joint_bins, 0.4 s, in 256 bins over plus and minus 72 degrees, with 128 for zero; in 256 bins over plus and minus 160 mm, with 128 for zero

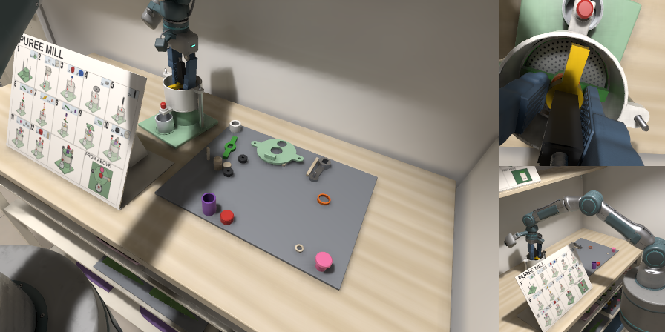R joints -21 52 65 5 61 24, 687 265 135, 1 8 -100, 9 99 8, 32. Torso joints 234. Base. Camera 113 -322 546, 64 36 -68, 54 -84 6

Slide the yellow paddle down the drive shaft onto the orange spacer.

128 129 129 127 125 128 133 128 128 128 128
